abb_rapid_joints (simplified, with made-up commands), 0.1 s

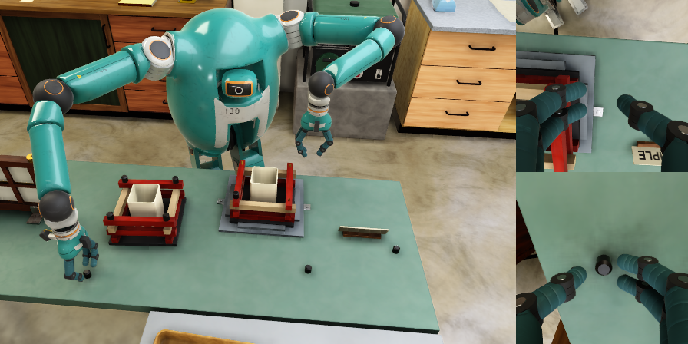R joints 59 87 -79 70 106 -63 -150, 411 -595 34, 1 1 -100, -80 60 0, 30, tips 0 -24 146, 12 23 147, -12 23 147. L joints 97 60 -87 122 -86 75 140, 362 132 148, 0 -1 -100, 51 86 -1, 29, tips 0 24 145, 12 -23 147, -12 -23 147. Torso joints 486. Base. Camera 1203 -495 945, -67 35 -65, 45 89 1
T_ROB_R: MoveAbsJ [59.1,86.9,-78.9,70.2,105.9,-63.0,-149.9], v10, fine, tool0;
T_ROB_R: g_MoveTo 29.7;
T_ROB_R: Set_thumb [0.0,-24.1,145.7];
T_ROB_R: Set_index [11.5,22.9,146.7];
T_ROB_R: Set_middle [-11.5,22.6,146.7];
T_ROB_L: MoveAbsJ [97.0,59.8,-87.5,122.0,-85.7,74.9,140.5], v10, fine, tool0;
T_ROB_L: g_MoveTo 29.3;
T_ROB_L: Set_thumb [0.0,23.6,145.4];
T_ROB_L: Set_index [11.5,-23.2,146.9];
T_ROB_L: Set_middle [-11.5,-22.5,146.7];
Set_torso [485.8];
Set_base [0.0,0.0,0.0];

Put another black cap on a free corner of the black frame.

T_ROB_R: MoveAbsJ [57.6,85.3,-78.9,68.8,105.8,-61.5,-150.2], v150, fine, tool0;
T_ROB_R: g_MoveTo 13.8;
T_ROB_R: Set_thumb [0.0,-15.2,144.2];
T_ROB_R: Set_index [11.5,15.6,145.7];
T_ROB_R: Set_middle [-11.5,15.3,145.7];
T_ROB_L: g_MoveTo 29.5;
T_ROB_L: Set_thumb [0.0,23.7,145.4];
T_ROB_L: Set_index [11.5,-23.3,146.8];
T_ROB_L: Set_middle [-11.5,-22.6,146.6];
Set_base [0.1,0.1,0.0];
